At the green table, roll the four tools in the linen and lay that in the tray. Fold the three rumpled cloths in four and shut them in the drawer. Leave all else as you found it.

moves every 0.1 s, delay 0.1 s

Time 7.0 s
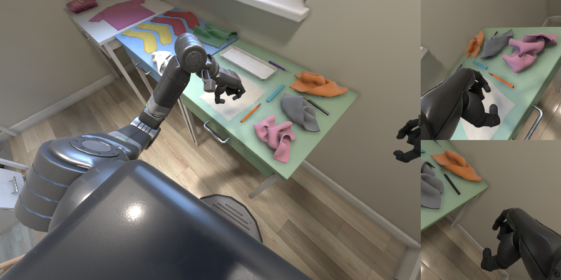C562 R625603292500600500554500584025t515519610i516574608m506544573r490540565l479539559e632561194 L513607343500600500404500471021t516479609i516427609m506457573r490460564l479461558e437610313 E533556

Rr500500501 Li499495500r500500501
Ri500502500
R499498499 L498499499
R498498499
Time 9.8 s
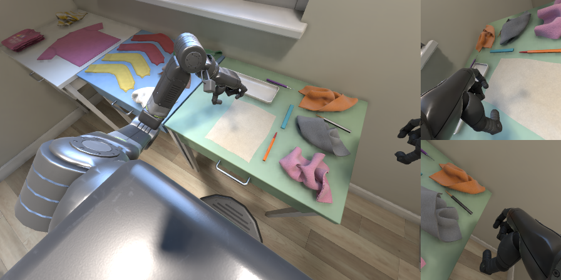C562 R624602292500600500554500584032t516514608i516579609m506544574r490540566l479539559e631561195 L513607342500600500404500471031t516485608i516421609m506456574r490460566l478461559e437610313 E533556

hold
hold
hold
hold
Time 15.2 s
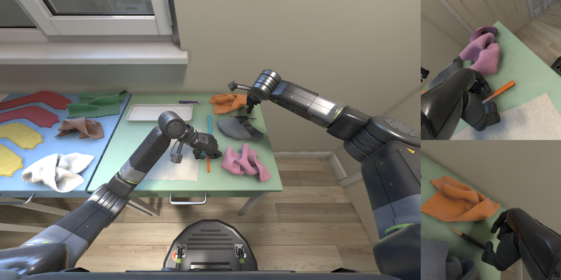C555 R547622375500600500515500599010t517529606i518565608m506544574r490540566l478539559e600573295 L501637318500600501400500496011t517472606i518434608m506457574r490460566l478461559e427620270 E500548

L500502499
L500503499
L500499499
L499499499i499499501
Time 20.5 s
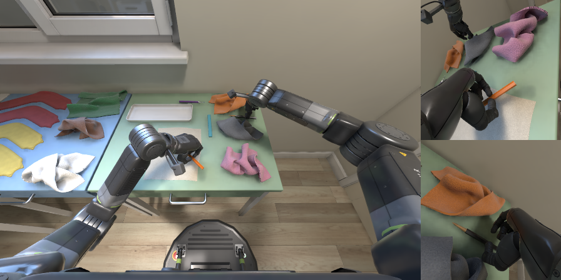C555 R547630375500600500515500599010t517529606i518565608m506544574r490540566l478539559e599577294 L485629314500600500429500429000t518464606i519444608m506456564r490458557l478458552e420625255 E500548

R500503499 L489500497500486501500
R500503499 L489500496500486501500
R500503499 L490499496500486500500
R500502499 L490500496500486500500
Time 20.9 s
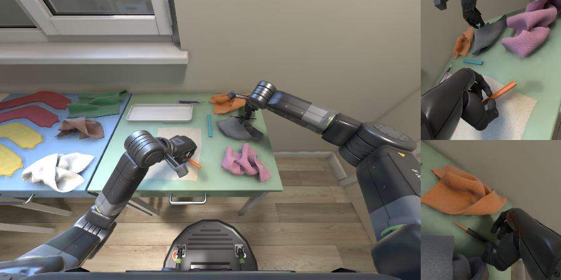C555 R547632375500600500515500599010t517529606i518565608m506544574r490540566l478539559e599577294 L481629313499600501444500417000t518464606i519444608m506456564r490458557l478458552e420627251 E500548

R500502499 L490499497500486500500
R500502500 L489500497500486500500
R499503500 L489499497500486500500
R499502499 L490500496500486500500
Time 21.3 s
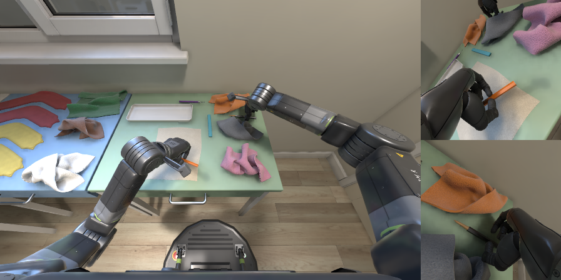C555 R547633375500600500515500599010t517529606i518565608m506544574r490540566l478539559e599578294 L477629312500600500462500408000t518464606i519444608m506456564r490458557l478458552e421628248 E500548

R500503499 L490500496500486501500
R501502499 L490500496500486501500
R500503499 L490502497500486500500
R500503499 L490505497500487500500
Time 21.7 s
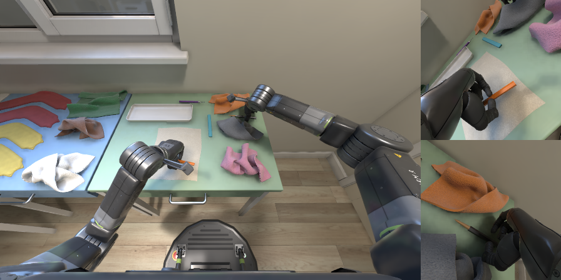C555 R547635375500600500515500599010t517529606i518565608m506544574r490540566l478539559e599579294 L473630311499600500481500402000t518464606i519444608m506456564r490458557l478458552e423630245 E500548

R500503499 L491509497501488500500
R500501499 L493512497501490501500
R499500499 L495512498500493501500
R499500499 L496509499500495500500
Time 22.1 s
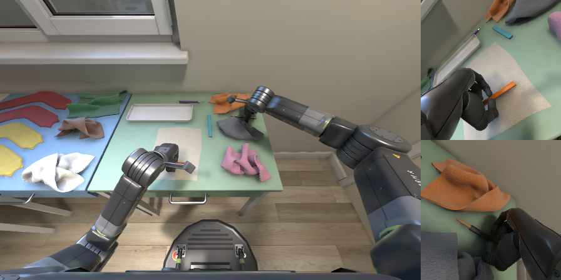C555 R547636375500600500515500599010t517529606i518565608m506544574r490540566l478539559e599579294 L470634310499600500497500400000t518464606i519444608m506456564r490458557l478458552e424631240 E500548

L498505499
hold
hold
hold
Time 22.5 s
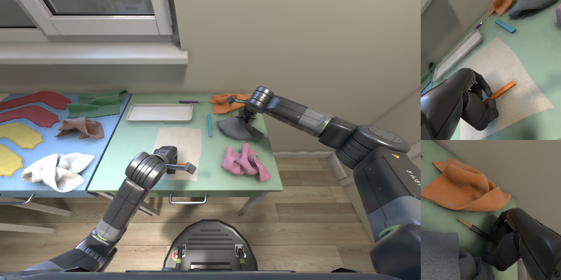C555 R547636375500600500515500599010t517529606i518565608m506544574r490540566l478539559e599579294 L469636310499600500500500400000t518465606i519444608m506456564r490458557l478458552e423631238 E500548

R500500500 L500499499500502500500
L500500500500504500500
R500501500 L500501500500505499500
R500501500 L500501499500504499500
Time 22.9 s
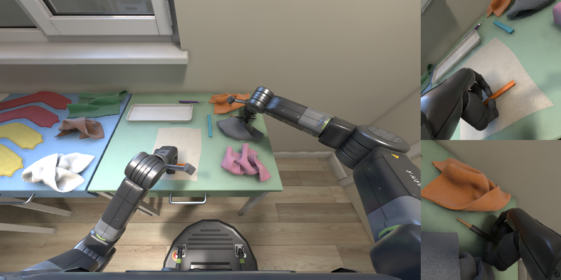C555 R547637375500600500515500599010t517529606i518565608m506544574r490540566l478539559e598579294 L469636310500600500495500400000t518465606i519444608m506456564r490458557l478458552e422631238 E500548

hold
L500499499500501500500
hold
hold
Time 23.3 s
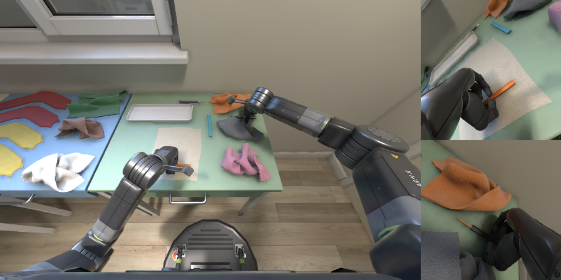C555 R547637376500600500515500599010t517529606i518565608m506544574r490540566l478539559e598580294 L469637310500600500493500400000t518465606i519444608m506456564r490458557l478458552e421630237 E500548

hold
Lt500498500i501502499
Lt501500500i500501500
Lt500501500i500499500
Lt500502500i500498500
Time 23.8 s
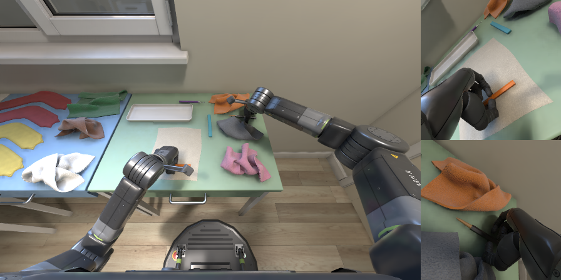C555 R547637376500600500515500599010t517529606i518565608m506544574r490540566l478539559e598580294 L469637310500600500493500400000t518465607i519444608m506456564r490458557l478458552e421630238 E500548

Lt500503501i500497500
Lt500503500i499497500
Li499496500m500501504r500502503l501502502
Lt499500499m500500506r501503504l500501503
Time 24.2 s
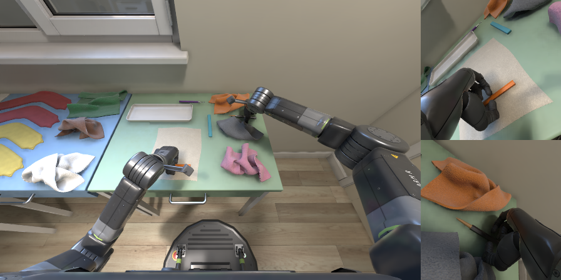C555 R547637376500600500515500599010t517529606i518565608m506544574r490540566l478539559e598580294 L469637310500600500493500400005t518468607i518441608m506456564r490458557l478459552e421630238 E500548

Lm500501507r501503504l501503504
Lm500500505r500500505l501502503
Ll501501503
Lm500500502r500499503
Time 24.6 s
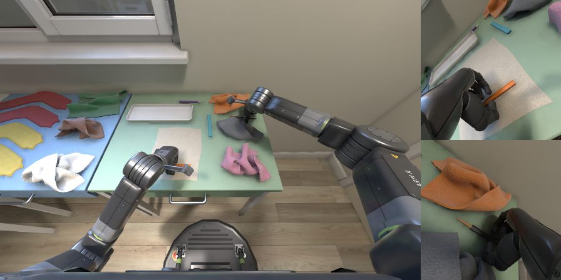C555 R547637376500600500515500599010t517529606i518565608m506544574r490540566l478539559e598580294 L469637310500600500493500400005t517468606i518438608m506457572r490460563l479462557e421630237 E500548

Lm500500502r500500502
Ll500500501
hold
Rt500500501 Ll500499501
hold
Rt500503500i500497500
Rt500505499i500495500
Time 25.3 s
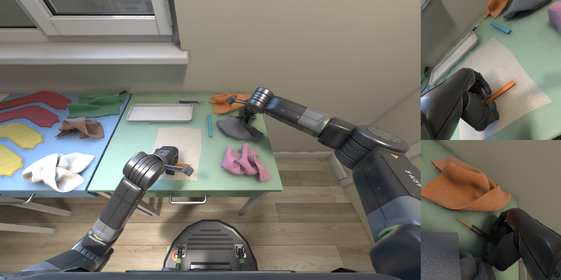C555 R547637376500600500515500599009t517530607i518564608m506544574r490540566l478539559e598580294 L469637310500600500493500400005t517468606i518438608m506457574r490460566l479461559e421630237 E500548

Ri500495500
R500500499t500503500i501495500
Ri501495500
Rt500502500i500495500
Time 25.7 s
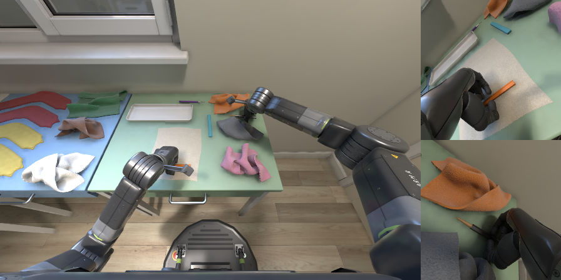C555 R547637376500600500515500599002t517534607i519558608m506544574r490540566l478539559e598580294 L469637310500600500493500400005t517468606i518438608m506457574r490460566l479461559e421630237 E500548

Rt500498500i500499500
Rt500502498i500497498m500500499r500500499l501500499
Rt501504498i501496498m500500497r500500497l501500497
hold
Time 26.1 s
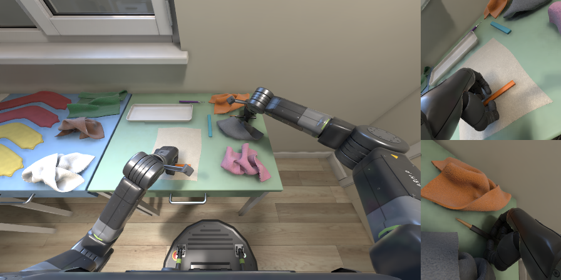C555 R547637376500600500515500599001t517534606i519556607m506544573r490540564l479539558e598580294 L469637310500600500493500400005t517468606i518438608m506457574r490460566l479461559e421630237 E500548

Rm500500497r500500497l501500497
R500500499m500500497r500500497
Ri500496499m500500497l500500498
Rm500500497r500500497l500501498
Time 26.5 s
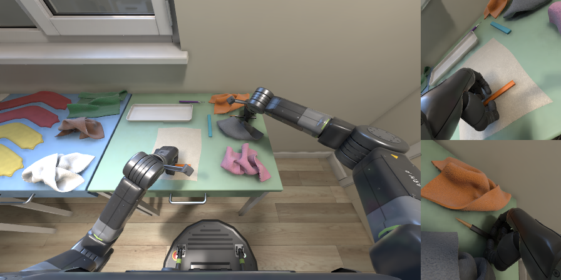C555 R547637376500600500515500599000t518535606i519556607m506544569r491540561l479539555e598580294 L469637310500600500493500400005t517468606i518438608m506457574r490460566l479461559e421630238 E500548

hold
Rt500504498m500500497r499501498l500501499
hold
hold
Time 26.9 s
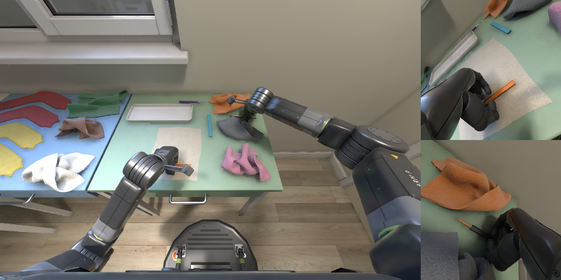C555 R547637376500600500515500599000t517535606i519556608m507544565r490541558l479540553e598580294 L469637310500600500493500400005t517468606i518438608m506457574r490460566l479461559e421630238 E500548

Ri501496498m500501499r500501499l500501499 L499490500t500501500i500499500
L500481503t500502500i500498500
L501475513
L503477523
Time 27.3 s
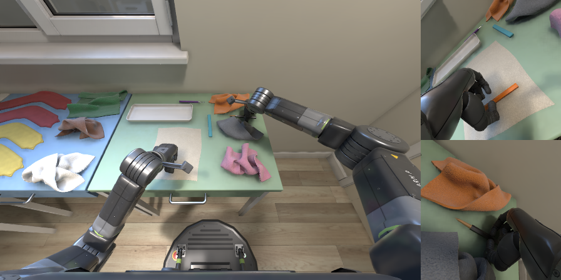C555 R547637376500600500515500599001t517535606i519556607m507545564r490542558l478541552e598580294 L469631312500600500493500400007t517469606i518436608m506457574r490460566l479461559e423630243 E500548

L504482533500499500500
L504488537
L505491539500499500500
L505492539
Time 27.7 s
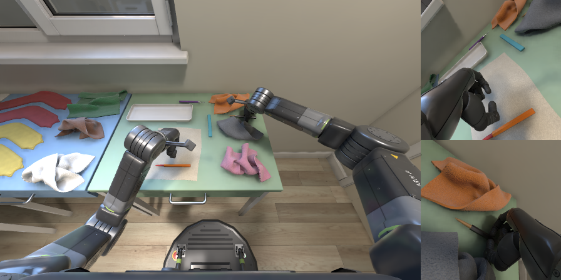C555 R547637376500600500515500599001t517535606i519556607m507545564r490542558l478541552e598580294 L471625326500600500494500400008t517470606i518436608m506457574r490460566l479461559e428627257 E500548

L505492539
L505492540501499500500t500501500
L505492539e506484529
L505492539e499479530
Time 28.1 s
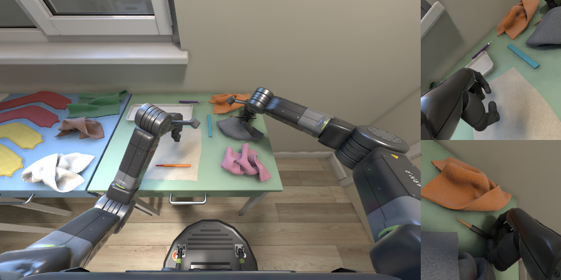C555 R547637375500600500515500599001t517535606i519556607m506545564r490542558l478541552e598580294 L473623342500600500495500400009t517470606i518436608m506457574r490460566l479461559e433621269 E500548

L504493539500499500500e499478529
L504493539e501478528
L505494539e502478526
L506495539e500475525
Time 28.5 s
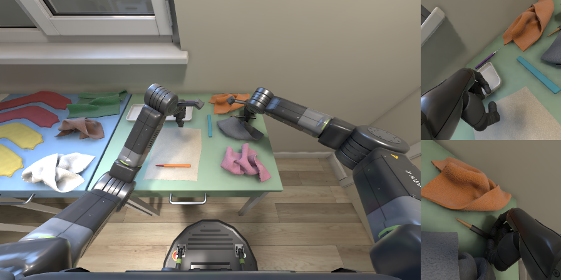C555 R547637375500600500515500599001t517535606i519556607m506545564r490542558l478541552e598580294 L475620359500600499496499400009t517470606i518436608m506457574r490460566l479461559e433612281 E500548

L506498539e501474524
L506500539e502473524
L506501539e508475521
L507501540e516476520
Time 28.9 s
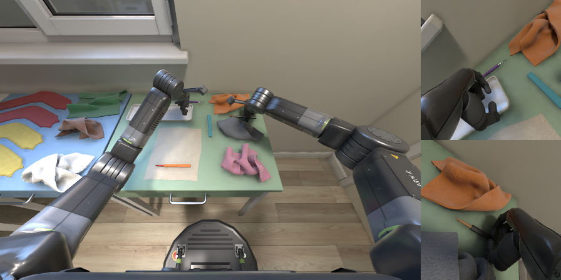C555 R547637375500600500515500599001t517535606i519556607m507545564r490542558l478541552e598580294 L477621375500600499496499400009t517470606i518436608m506457574r490460566l479461559e434601291 E500548

L507501540
L508502539
L507503539
L507505537
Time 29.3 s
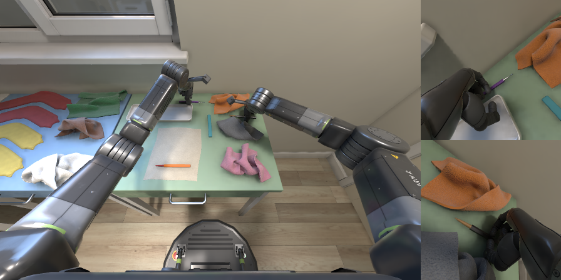C555 R547637375500600500515500599001t517535606i519556607m506545564r490542558l478541552e598580293 L480622391500600499496499400009t517470606i518436608m506457574r490460566l479461559e444590299 E500548

L506510531
L505514523
L503515515
L501512508
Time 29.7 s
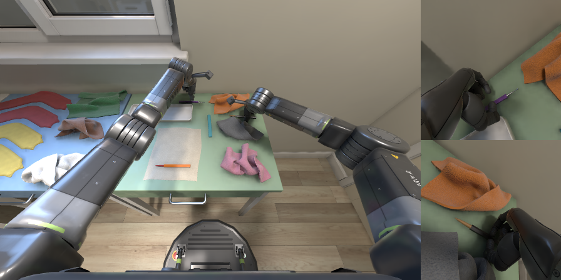C555 R547637375500600500515500599001t517535606i519556607m506545564r490542558l478541552e598580293 L482627402500600499496499400009t517470606i518436608m506457574r490460566l479461559e455578303 E500548

L500508503501499500500
hold
hold
hold
